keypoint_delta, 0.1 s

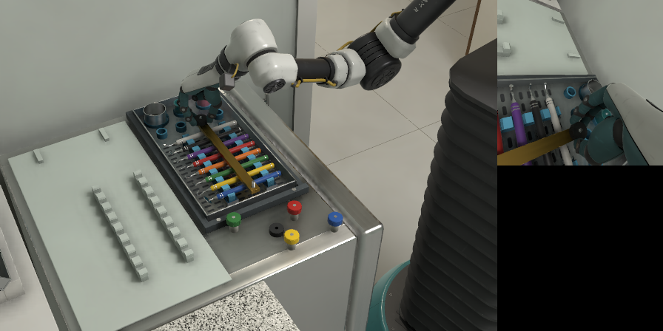R -111 853 1103, -4 100 1, -96 -4 29, 14, tips 5 32 123, 24 58 124, 6 63 125, -10 40 58, -21 40 53. Base. Camera 901, -1 67 75, 100 1 0

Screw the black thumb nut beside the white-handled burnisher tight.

R500500502487499506514500499t518529488i497489496m499484492r499501499l500501499 B500500500
